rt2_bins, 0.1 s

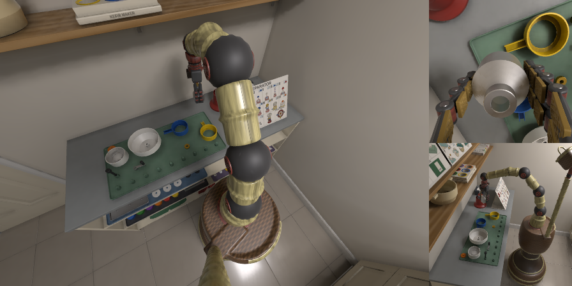R 615 -240 241, -1 0 -100, -85 52 1, 66. Base. Camera 30 144 821, 40 -35 -85, -66 -75 0

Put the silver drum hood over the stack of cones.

0 131 109 130 128 128 132 143 128 128 128
